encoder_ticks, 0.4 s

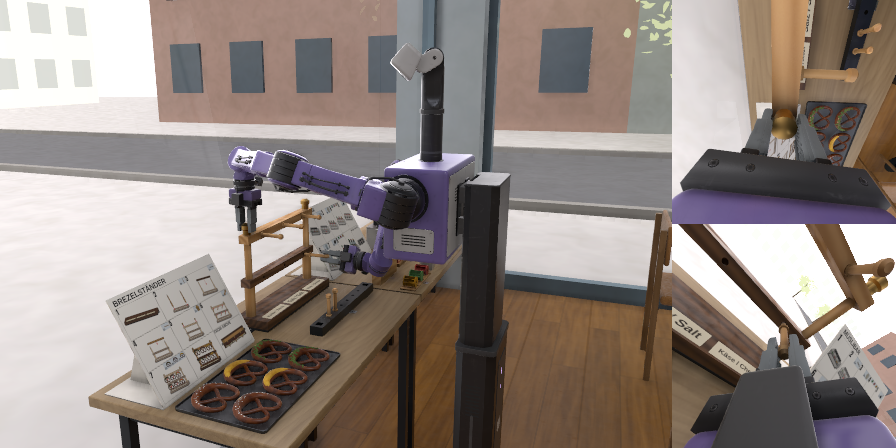R joints 85 46 28 111 -78 110 -130, 509 -273 151, 100 0 1, -1 -50 87, 17. L joints 107 10 69 56 82 103 -88, 618 65 330, 0 0 -100, -99 14 0, 33. Torso joints 825. Base. Camera -391 1602 792, 40 -88 -24, -91 -41 -1
3018,2571,2368,3308,1160,3298,574,17,3266,2157,2830,2681,2981,3216,1043,33,825,0,0,2048

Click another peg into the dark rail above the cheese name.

3023,2555,2374,3277,1194,3266,605,0,3265,2155,2831,2679,2982,3215,1043,0,825,0,0,2048
